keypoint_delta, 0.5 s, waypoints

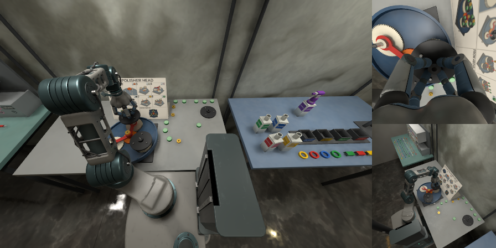R -360 571 528, 0 100 0, 86 0 52, 25, tips 0 -21 156, 22 0 157, 0 24 157, -22 0 157. Base. Head -90 52. Camera 744, 0 79 62, 100 0 0

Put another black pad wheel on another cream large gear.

R499516499513500507488500492t500522488i466501478m499465477r535501477 B500500500 E501500
